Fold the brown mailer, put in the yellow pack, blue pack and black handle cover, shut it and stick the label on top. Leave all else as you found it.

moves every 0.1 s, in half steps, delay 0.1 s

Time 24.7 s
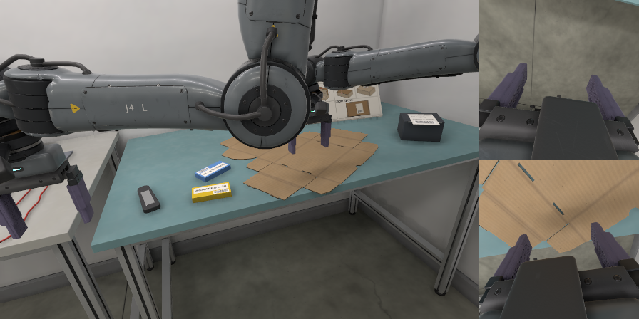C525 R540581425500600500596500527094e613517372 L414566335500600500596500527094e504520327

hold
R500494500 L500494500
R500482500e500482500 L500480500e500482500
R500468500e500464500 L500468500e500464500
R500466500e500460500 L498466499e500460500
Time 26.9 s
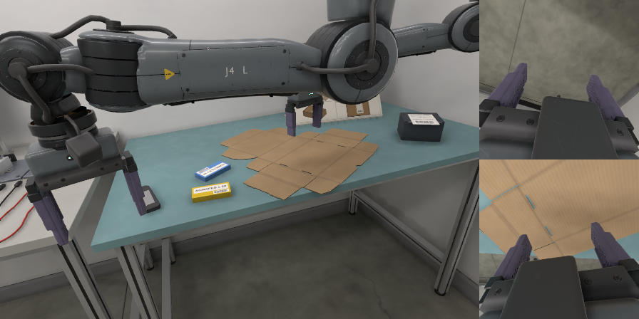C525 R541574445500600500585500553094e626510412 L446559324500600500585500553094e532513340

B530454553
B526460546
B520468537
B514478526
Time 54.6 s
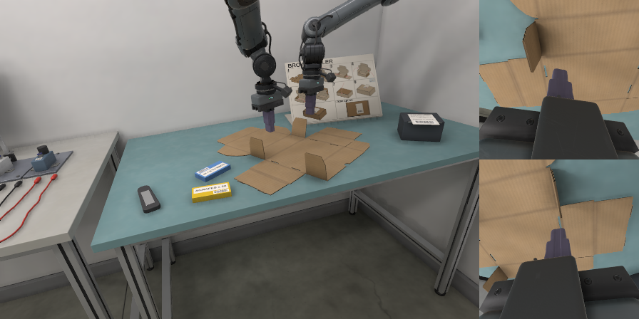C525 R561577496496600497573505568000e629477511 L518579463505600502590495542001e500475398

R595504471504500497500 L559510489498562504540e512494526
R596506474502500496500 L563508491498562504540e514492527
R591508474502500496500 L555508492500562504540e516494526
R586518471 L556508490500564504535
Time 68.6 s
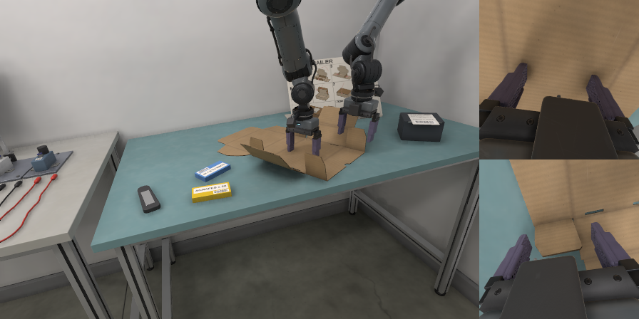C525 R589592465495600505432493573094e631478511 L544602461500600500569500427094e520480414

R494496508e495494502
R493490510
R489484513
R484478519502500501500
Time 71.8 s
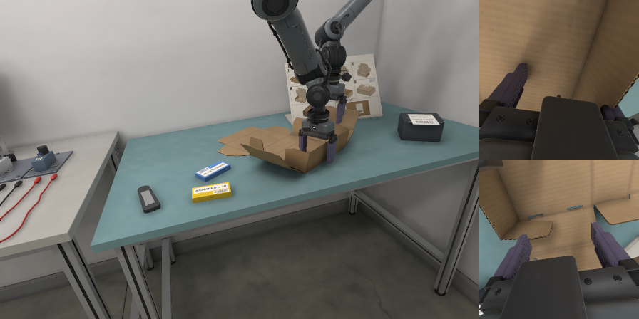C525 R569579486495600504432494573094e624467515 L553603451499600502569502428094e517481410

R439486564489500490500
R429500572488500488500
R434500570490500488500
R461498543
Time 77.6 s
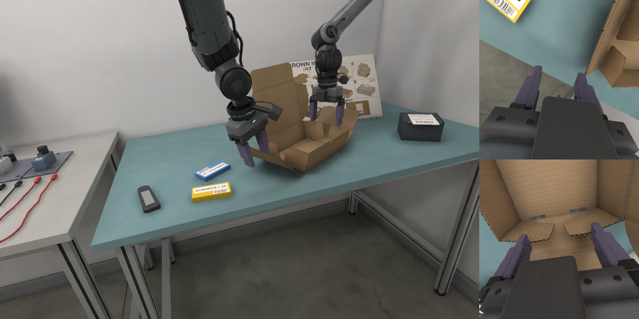C525 R570583485499600500431500573094e622469514 L502577406520596519569473567052e484458339

hold
hold
hold
L504518502502500496500
L503538504505502494500
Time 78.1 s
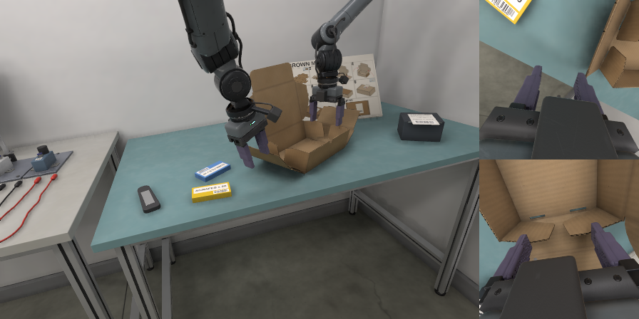C525 R570583485499600500431500573094e622469513 L502577406520596519569472567052e484458339

L504544502505502494500
L504538504505500494500
L513524511505500494500
L523506520509500491500
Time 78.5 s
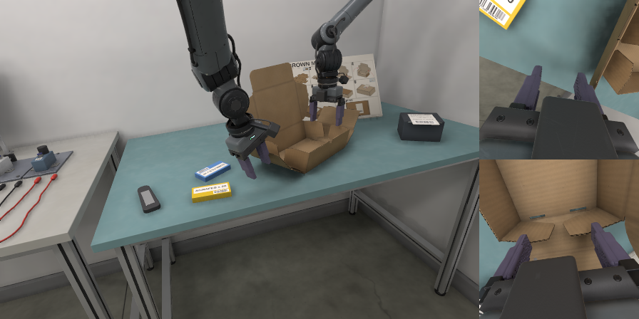C525 R570583485499600500431500573094e622469514 L503586407525594523568466565052e485463342

L542480537518500482500
L559460552527500473500
L565466559523500476500e502506505
R504510496500500500474 L566484560515500483500
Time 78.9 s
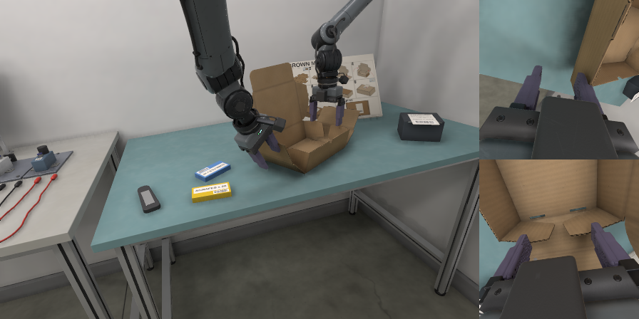C525 R570583485499600500431500573094e622469513 L513581416538585536562447559052e486465341

R501514494 L564498561509500491500
R497516492 L561508553504500496500
R496518489500502500500 L552514544
R496522489 L540516536
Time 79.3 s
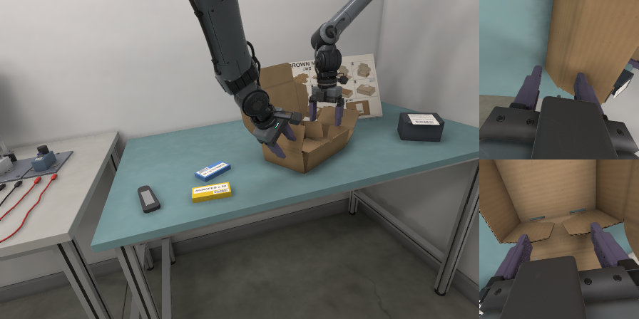C525 R569584484499600501432499573085e622469513 L527581429544580541558440555052e488470347

L523512520500500500500
hold
hold
hold
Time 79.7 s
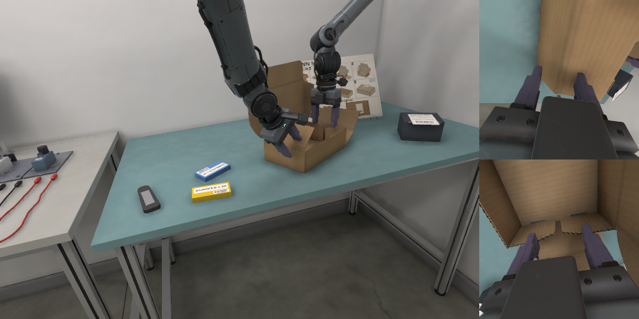C525 R568585484499600500432499573067e621470512 L530583433544580541558440555051e489474351

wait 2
L512506512494500508500e497502523
L522512524483500516500
L527512527470500530500
L523512520458500544500
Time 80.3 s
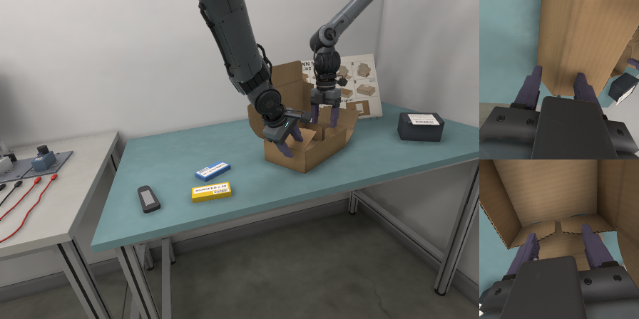C525 R568585483499600500432499573068e621470512 L532584435539585536561447558051e489475356

L515518514462502541500
L505526507471502532496e529516595
L498532499481500520500
L496534496490500511490
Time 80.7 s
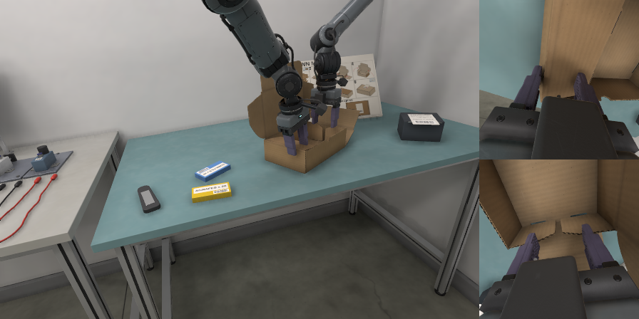C525 R568585483499600500432499573068e621470512 L535588438513598512571482568052e493478376

R504510497 L492534489488500512500
L490528488483500516487
L492530489482500518500
L492530489481500520493
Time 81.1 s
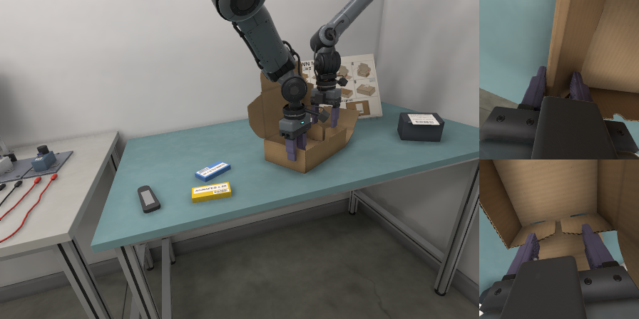C525 R568585484499600501432499573068e621470512 L534593437503600502572496569038e498481383

L489522486485500517494
L492514489490500511490
L492512489492500507490
L492512489496500504490
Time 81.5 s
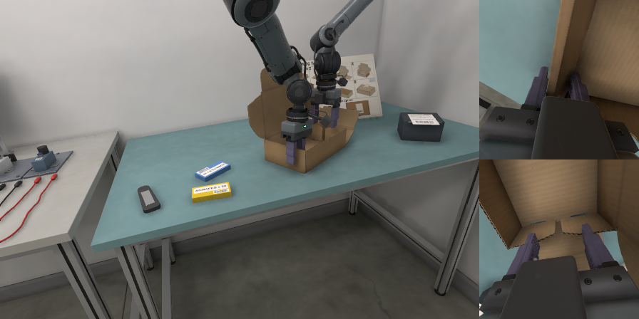C525 R568585483499600500432499573068e621470512 L532597436492599492572511568034e504484390

L492512489496500503490
L494512490496500504490
L494512490497500501490
L495512491502500496490
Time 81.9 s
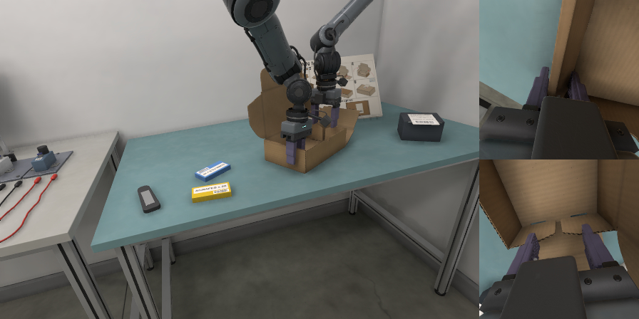C525 R568585484499600500432499573068e621470512 L532596436492599493572511568032e504484390

L495512491504500496490
L497512492504500496490
L495512491505500494490e490496488
L497512492505500494490
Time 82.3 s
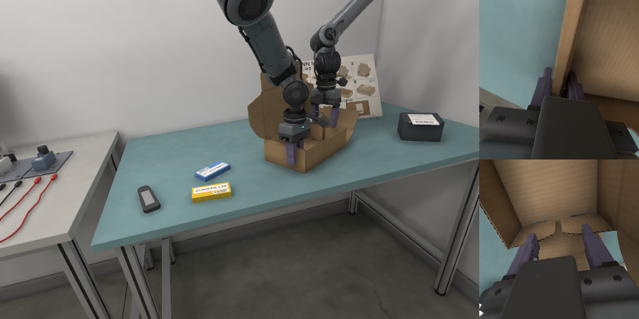C525 R568585484499600500432499573068e621470512 L532597436499600499573502569023e500483385

L495512491502500496490
L497512492497500501491
L497512492496500503491
L497512492496500503492
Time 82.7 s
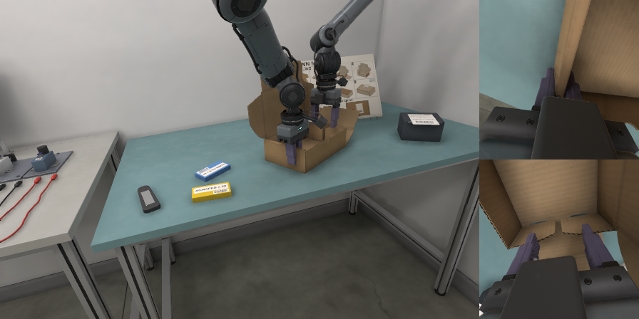C525 R568585484499600500432499573068e621470512 L532597436504600503573495569017e498482382

L497512492496500503492
L497512492496500503516
hold
hold
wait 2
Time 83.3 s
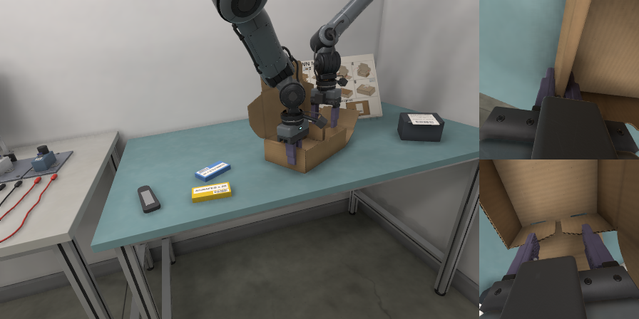C525 R568585484499600500432499573068e621470512 L532597436503600503573495569016e498482382

hold
L499500497496500503500
L499500497486500515500
L499500497477500524468
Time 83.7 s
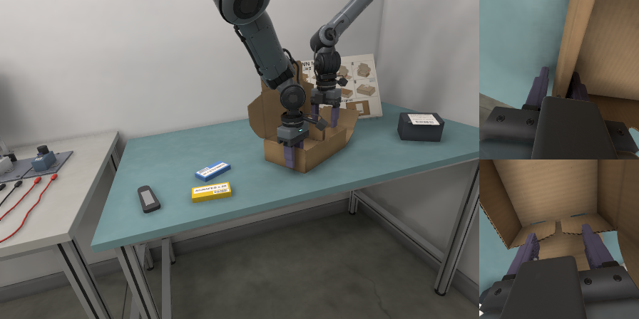C525 R568585484499600500432499573067e621470512 L532598435502600501573498569032e499482383

L499500497484500519500
hold
hold
hold
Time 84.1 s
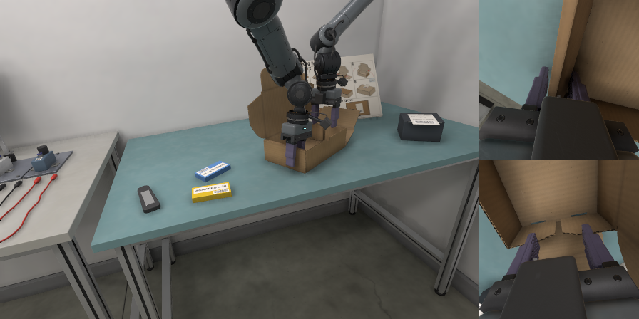C525 R568585484499600500432499573068e621470512 L532598435490599491572514568031e505484391

hold
L501504498496500503500
L503504499500500500500
R505510498499500497500 L503504499503500495500
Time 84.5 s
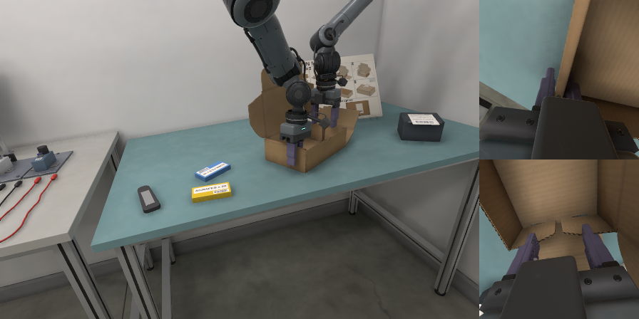C525 R568585483499600500432499573068e621470512 L531598435492599492572511568016e504484390

L503502499505500494500
L503502499505500494500
L501502498506500492500
L500502496506500492500
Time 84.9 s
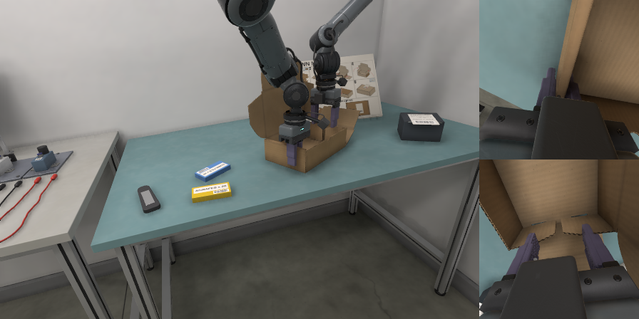C525 R568585484500600500432499573068e620470512 L532598435498600498572503569013e501483386

L500502496505500494500
hold
L498502495
hold
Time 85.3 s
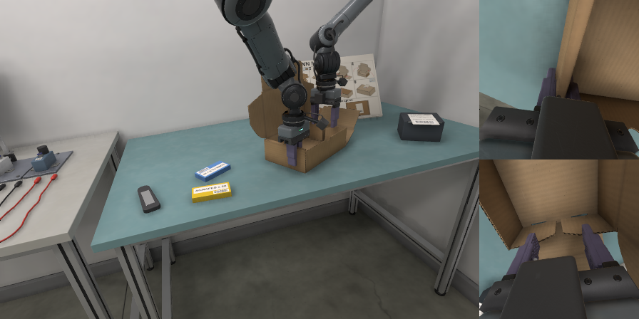C525 R568585484500600500432499573068e620470512 L532598436501600501573499569013e500483383

L498502495501500498500
L498502495496500504500
L498504495490500511500
L498506495487500513500e521504539
L496506494484500514500
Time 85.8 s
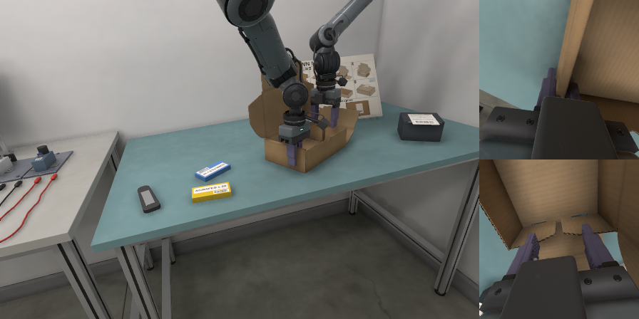C525 R568585484500600500432499573068e620470512 L532598435497600497572504569014e501483385

L496508494484500514500
L495508493484500514500
L495510491483500516500
L494510490483500516511
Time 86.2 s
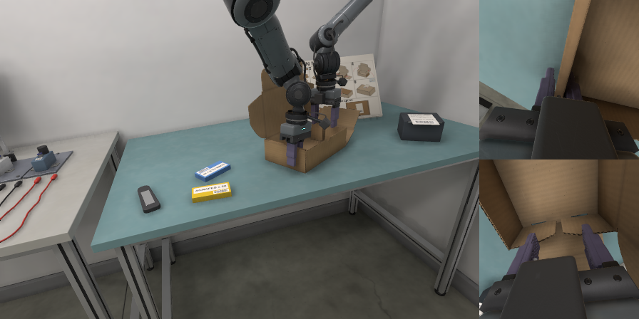C525 R568585484500600500432499573067e620470512 L531598435490599491572513568017e504484391

hold
hold
hold
L496510494491500509500
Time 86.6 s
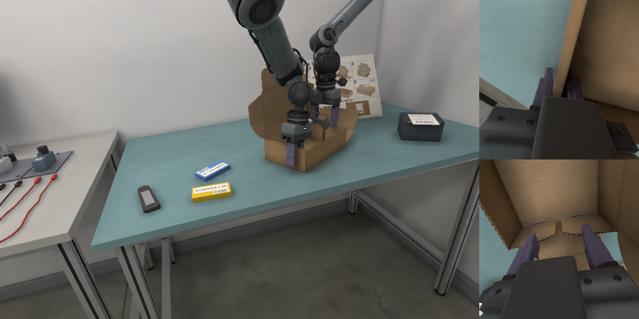C525 R568585484500600500432499573067e620470512 L530598434487598488571518568027e506485393

hold
L501496498497500501500
L506468505511500487500
L512438512522500478500
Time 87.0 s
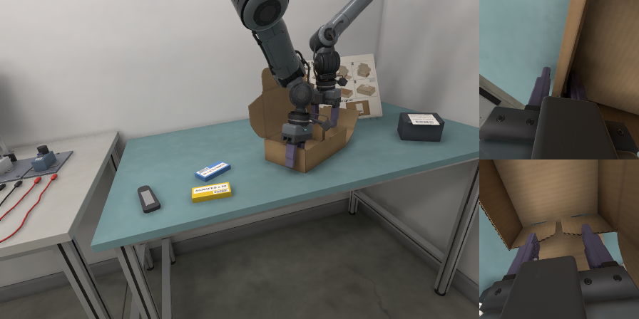C525 R568585484500600500432500573067e620470512 L531598434486598486571519567028e508485395

L504422511520500478500
L500422513514500485500e452458463
L503452526
L507486535502500496500
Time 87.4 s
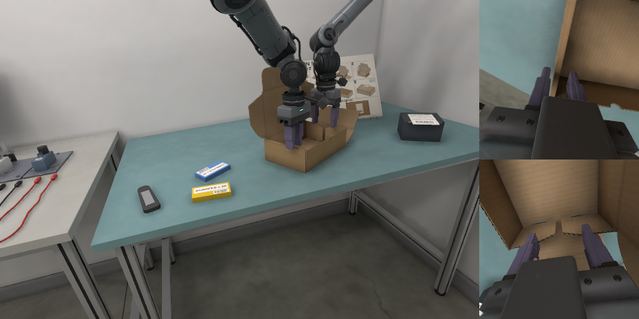C525 R568585484500600500432500573067e620470512 L531582437499600499572501569028e496478384

L510506525
L504512506
L502512496
L502510496
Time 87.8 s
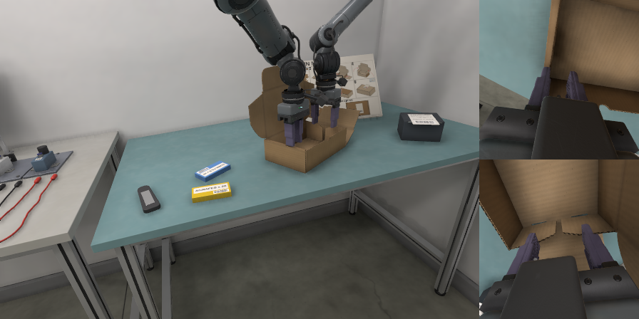C525 R568585484500600500432500573067e620470512 L533583442500600499573500569028e497478387

L503514495
L503516495
L502520492
L502524492
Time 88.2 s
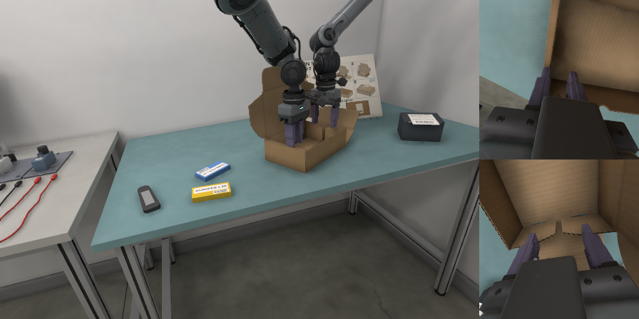C525 R568585484500600500432500573067e620470512 L533584442500600500573500569028e497478387

hold
R505504498500502500485 L502520492
R512472504500506500500 L501504494
R521438508500516500500 L499486493501500498506
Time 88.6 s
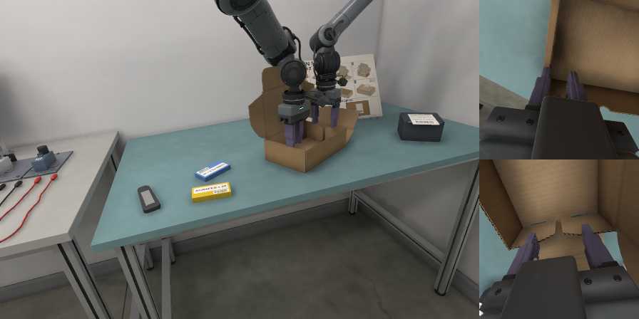C525 R569584484500600500433500574068e621470512 L533584442499600499572501569027e498478388

R532438516500540500500 L498480477
R546458520498564499500e560482528 L494490462
R555470520498574499500e566488524 L496524467e493502479
R556474523498574499500e571492519 L501550489e510514498
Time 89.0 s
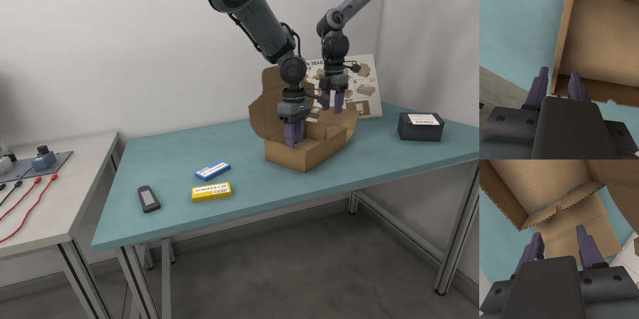C525 R577573487500600500463500593052e631466518 L532582435500600499572501569034e495477383

R557480528496574500500e578492514 L501560503e521522506
R556486528492574503500e586490511 L502558501500500500475e521522506
R556496530487572505500e595490507 L501536498
R556502535483572507500e602486501
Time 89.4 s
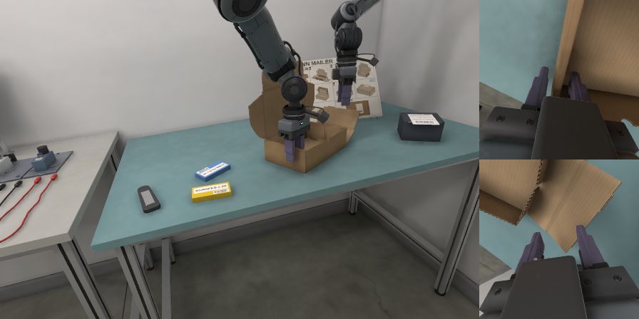C525 R589569493497600496519504598052e648464522 L532594435500600499572501569034e498481384

R557504537482572509500 L497500501
R556508536482568509500
R550530534481550511500
R540550531482530513500
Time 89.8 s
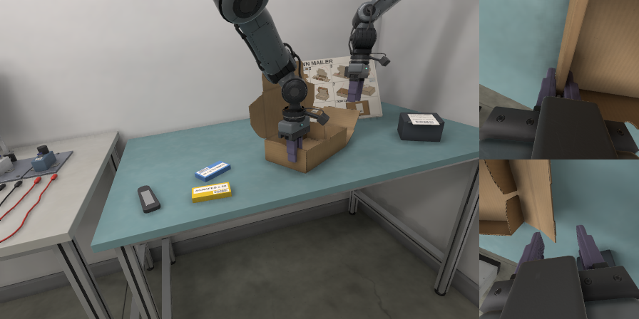C525 R602570501486598486565519574052e670460520 L532595435500600499572500569014e499482384

R523536520488514510500
hold
hold
hold
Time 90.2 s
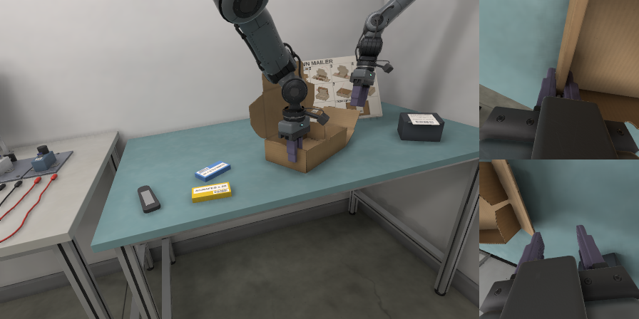C525 R606576505479596481570528565052e677461518 L532595435500600500572500569013e499482384

R501502498
hold
hold
R498502499
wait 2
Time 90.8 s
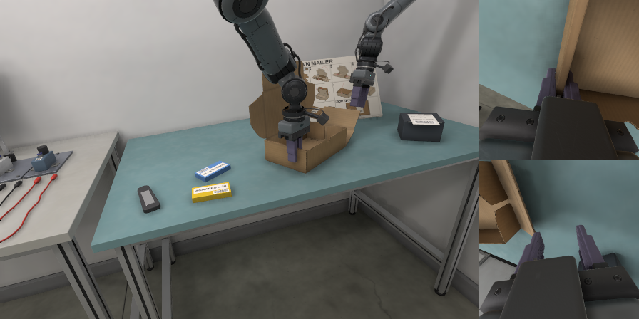C525 R606577504480596481570528566052e677461518 L532595435500600499572500569013e499482384

hold
R501514498499500502500
R500528496496500503500
R500534496496500504500
R499532497496500504500
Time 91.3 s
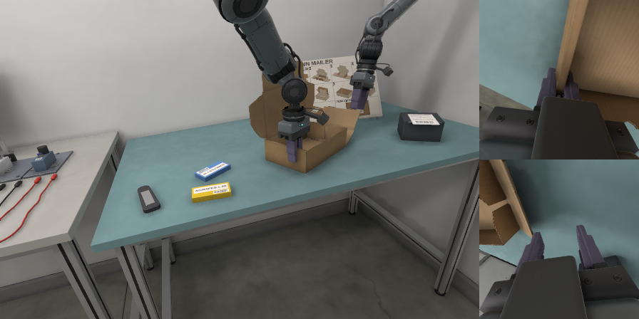C525 R606580504479596480570529565052e676463518 L532595435500600499572500569013e499482384

R499532497496500504500
R497528496496500504500
R490516488495500506500
R479498479494500508500e493502501
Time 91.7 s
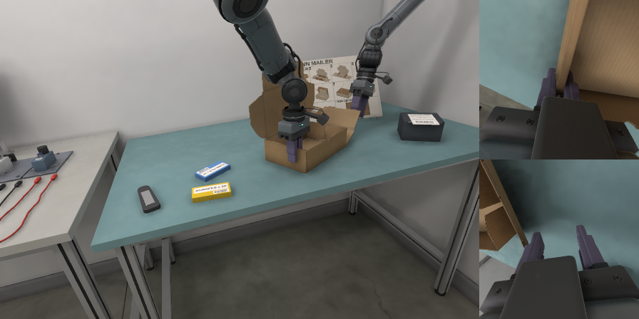C525 R606587503475594477569534564052e674467516 L532595435500600499572500569013e499482384

R461474463485500517500
R441458444475500528500
R434468439477500524500
R434484439485500517500
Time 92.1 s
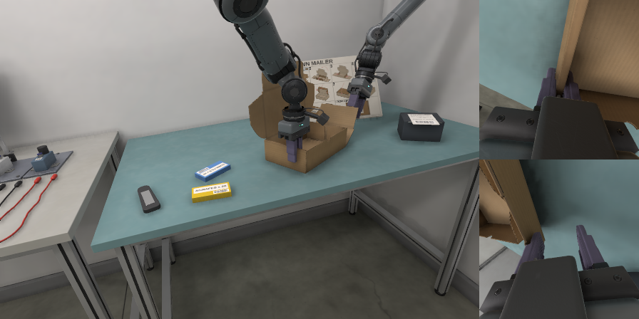C525 R597582495463587466563550559052e675467516 L532595435500600499572501569013e499482384

R435498441490500511500
R443506445e461528494
R451512451499500502500e461526494
R458516459
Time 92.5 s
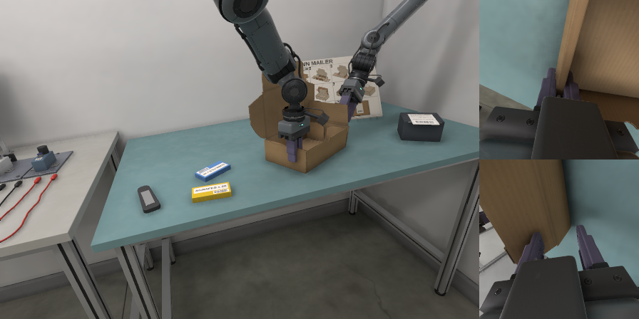C525 R584581482456580459558560555052e669473514 L532595435500600499572500569013e499482384

R469518469506500492500
R471516472515500483500
R474512476529500468500
R481510479542500456500
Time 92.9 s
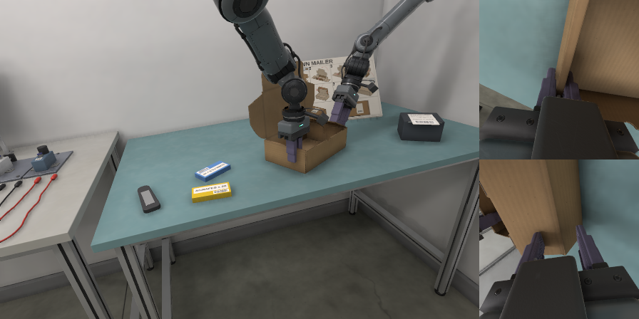C525 R576584475461584463562554558051e661478513 L532595435500600499573501569013e499482384

R486516488540498460500e393516487
R493526496531498469496e405516480
R499534502519500480500
R504536504510500489489
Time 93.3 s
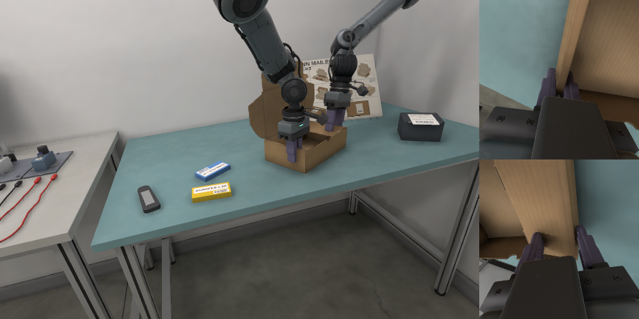C525 R573587473487598488571518568053e640481510 L532595435500600499573501569013e499482384

R508532506510500489500
R507528504515500483493
R508530506519500480500
R508532506518500482492
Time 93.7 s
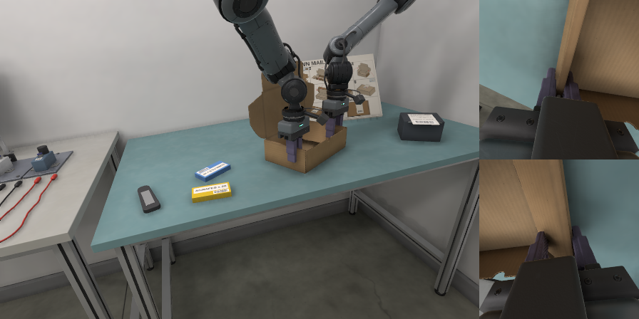C525 R574593474498600498573503569038e633484506 L532595435500600499572501569013e499482384

R513522506514500485494
R511514505511500487490
R511512505508500493490
R509512504504500496490
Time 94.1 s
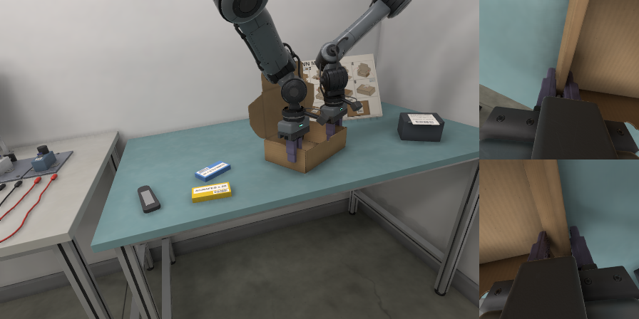C525 R576596476508599508572489568034e626487501 L532595435500600499572501569013e499482384

R509512504502500496490
R510512503502500496490
R508512502501500498490
R508514502497500501490
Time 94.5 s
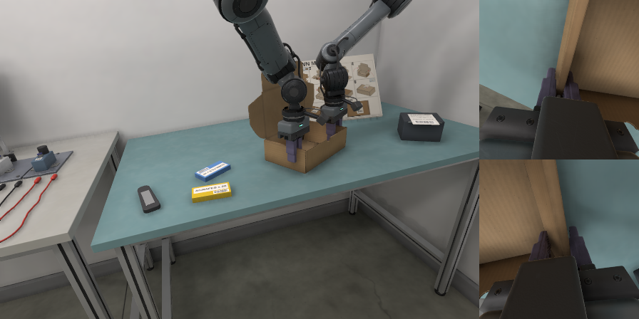C525 R576596476507599507572490568031e626487501 L532595435500600499572501569013e499482384

R508512502496500504490
R508512502495500506490
R508512502493500505490e513496509
R508512502495500506490
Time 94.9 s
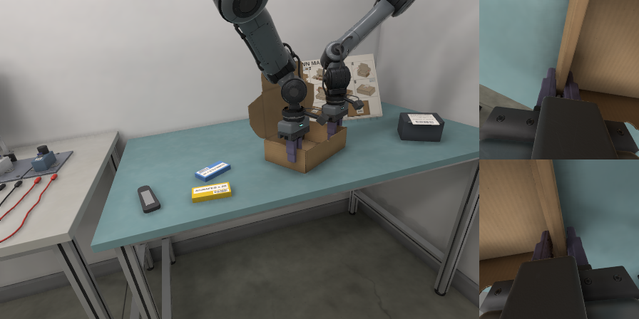C525 R576597476501600501572499569024e631486504 L532595435500600499572501569013e499482384

R508512502499500502490
R508510502501502498490
R508510502502500496490
R506510501503500495491
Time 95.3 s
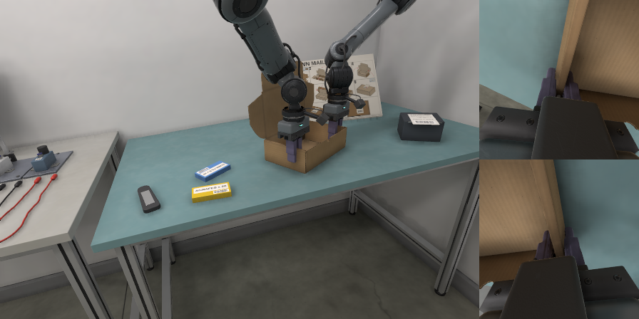C525 R576597476496600497573505569019e634485506 L532595435500600499572501569013e499482384

R506512501504500496491
hold
hold
R506510501504500496514
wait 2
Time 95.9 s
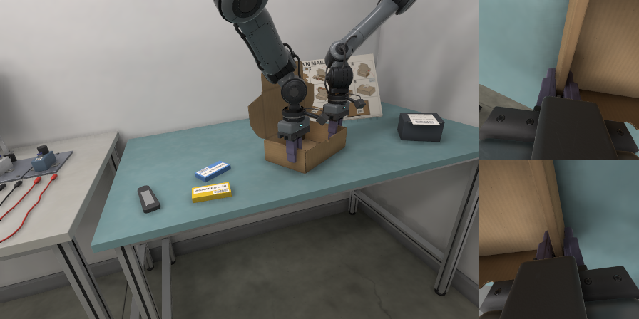C525 R576597476496600497573505569018e634485506 L532595435500600499572501569013e499482384

hold
L500500500500500500500
R503502504501500498500 L498500499
R503502504502500496500
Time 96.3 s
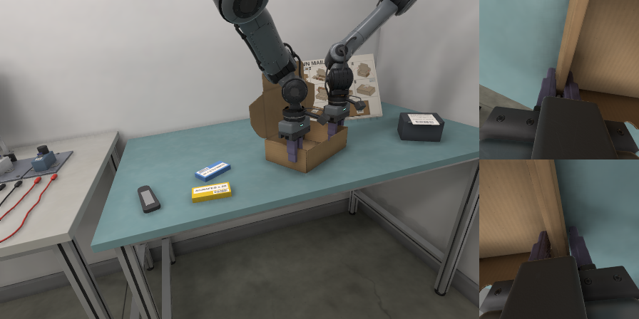C525 R576598476497600498573503569032e634485505 L532595435500600500573500569013e499482384

R502502501513500487500
R500500500522500478468
R498498499517500484500
R501498503506500492500
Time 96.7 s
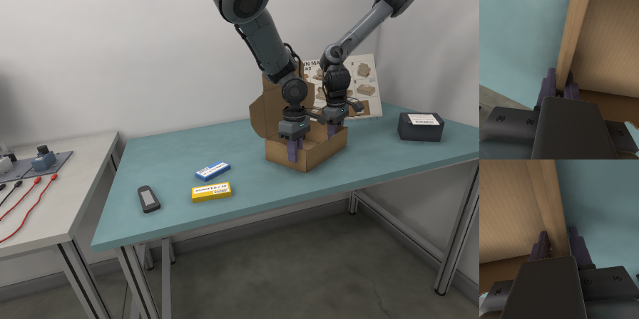C525 R577598476507600507572491568032e627487501 L532595435500600499572500569013e499482384

R504500504
hold
hold
hold
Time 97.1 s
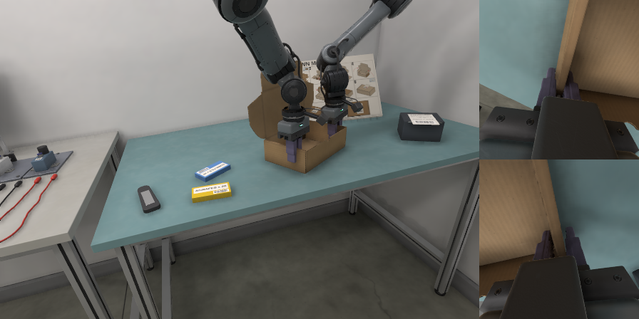C525 R577598477508599508572489568017e626487501 L531595435500600499572501569014e498482383

R496502494500500500500
R496502494496500503500
R497502496496500504500
R497502496494500508500
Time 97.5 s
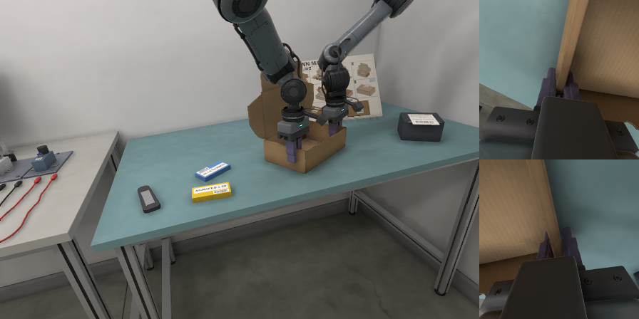C525 R577598477506600505572492569015e628486502 L531595435500600499572501569013e498482383

R497502496491502509500
R499502497492502507500
R499502497495500506500
hold
